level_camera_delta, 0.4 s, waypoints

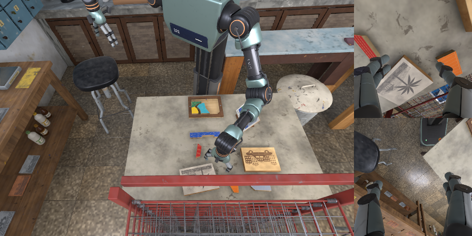R -402 542 885, 0 100 0, 77 0 -64, 126, tips 0 -75 146, 12 74 147, -12 74 147. L 164 902 326, -1 100 0, 78 1 -62, 97, tips 0 57 146, 12 -56 147, -12 -56 147. Base. Camera 968, -4 83 56, 100 5 0

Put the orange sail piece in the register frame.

R500500500500500500500 L556503442499574500501t500500500i500499500m500499500 B500500500
